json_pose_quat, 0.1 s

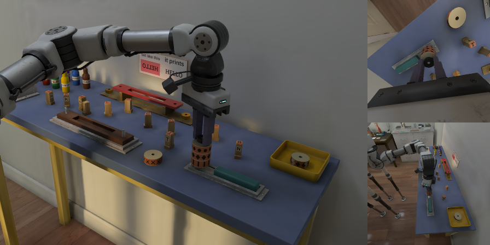R 703 -187 91, 0 -1 -100, 20 98 0, 24. Camera 135 -619 475, 68 59 -44, 67 -74 5
{"arm": {"position": [0.703, -0.187, 0.091], "rotation": [0.003, 0.101, 0.995, -0.003], "gripper": 0.024}}

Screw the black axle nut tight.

{"arm": {"rotation": [0.002, 0.293, 0.956, -0.003], "gripper": 0.020}}
